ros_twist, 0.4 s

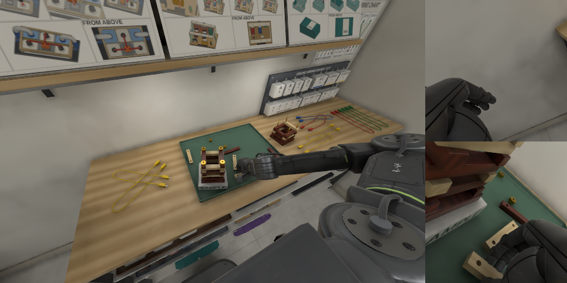R 391 -299 23, 0 0 -100, 98 -19 0, 11, tips 12 28 104, 20 51 105, 5 52 105, -8 34 50, -18 33 45. L 401 520 203, 0 0 -100, -97 -26 0, 81, tips 13 10 103, 18 -89 104, 3 -90 105, -11 -90 102, -24 -88 86. Base. Head -25 44. Camera 126 -34 561, 65 -30 -69, -42 -91 0

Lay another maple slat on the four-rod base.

right_twist: {linear: {x: 0.111, y: -0.105, z: 0.079}, angular: {x: 0.00, y: 0.00, z: -0.51}}
right_gripper: {position: 0.000}
right_thumb: {thumb_x: 0.000, thumb_y: 0.000, thumb_z: 0.000}
right_index: {index_x: 0.000, index_y: 0.000, index_z: 0.000}
right_middle: {middle_x: 0.000, middle_y: 0.000, middle_z: 0.000}
right_ring: {ring_x: 0.000, ring_y: 0.002, ring_z: -0.005}
right_little: {little_x: -0.001, little_y: 0.003, little_z: -0.003}
left_twist: {linear: {x: 0.000, y: 0.000, z: 0.000}, angular: {x: 0.00, y: 0.00, z: 0.00}}
left_gripper: {position: 0.081}
left_thumb: {thumb_x: 0.000, thumb_y: 0.000, thumb_z: 0.000}
left_index: {index_x: 0.000, index_y: 0.000, index_z: 0.000}
left_middle: {middle_x: 0.000, middle_y: 0.000, middle_z: 0.000}
left_ring: {ring_x: 0.000, ring_y: 0.000, ring_z: 0.000}
left_little: {little_x: 0.000, little_y: 0.000, little_z: 0.000}
cmd_vel: {linear: {x: 0.000, y: 0.000}, angular: {z: 0.000}}
head: {pan: 0.00, tilt: 0.00}
